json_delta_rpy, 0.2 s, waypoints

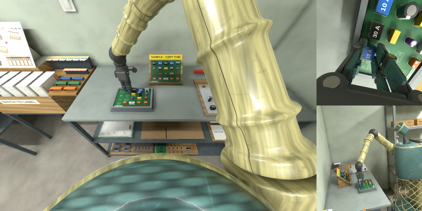R 724 162 60, -1 -1 -100, -100 7 1, 21. Base. Camera 128 -6 555, 65 -5 -76, -7 -100 0

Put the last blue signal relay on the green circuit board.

{"arm": {"position": {"x": -0.3, "y": 1.0, "z": -6.4}, "grip": 0.00}, "base": {"forward": 0.0, "left": 0.1, "turn_left": 0.0}}
